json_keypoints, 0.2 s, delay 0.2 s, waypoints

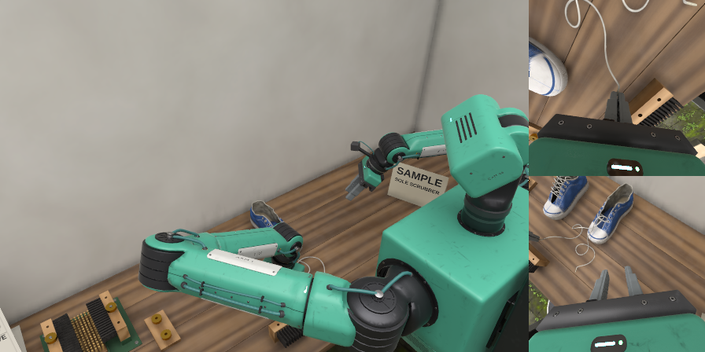R 535 -183 208, 37 39 -84, 73 -68 1, 30. L 442 171 68, 1 7 -100, -90 -44 -4, 2. Base. Camera -200 650 1073, 67 -46 -59, -58 -81 -3
{"right": {"points": [490.7, -229.4, 309.3, 516.5, -165.7, 207.7, 553.2, -199.8, 208.0]}, "left": {"points": [440.6, 162.0, 187.8, 432.6, 165.7, 67.6, 452.1, 175.3, 68.6]}, "base": [0.0, 0.0, 0.000]}

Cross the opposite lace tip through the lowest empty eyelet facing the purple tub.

{"right": {"points": [490.8, -229.9, 309.1, 516.6, -166.1, 207.6, 553.3, -200.2, 207.9]}, "left": {"points": [431.7, 123.1, 276.4, 440.6, 127.1, 156.4, 459.0, 134.2, 159.6]}, "base": [0.3, -0.3, 0.000]}
